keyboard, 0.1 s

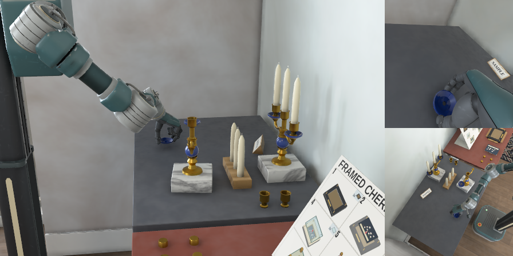R -104 634 1612, -9 99 14, 83 0 56, 50, tips 15 11 125, 24 77 125, 6 77 125, -10 40 59, -21 40 54. Base. Camera 671, 0 34 94, 100 1 0

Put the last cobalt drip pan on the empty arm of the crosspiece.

> d2 r18 s8 e1 x15
